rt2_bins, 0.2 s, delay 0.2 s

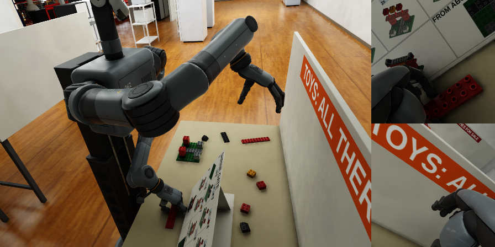R 537 51 1238, 0 0 -100, 100 0 0, 96, tips 17 -13 122, 29 106 123, 6 107 125, -18 107 121. L 244 -109 758, 0 -1 -100, -97 -23 1, 20, tips 17 -21 107, 26 -71 108, 6 -44 74, -13 -40 65. Base. Camera 590 -631 1606, -36 76 -55, 92 37 -9

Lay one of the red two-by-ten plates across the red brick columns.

0 128 128 128 128 128 128 0 128 128 128 128 128 128 128 128 128 128 128 128 128 128 128 128 128 128 218 128 127 128 128 129 128 128 128 128 128 128 128 128 128 128
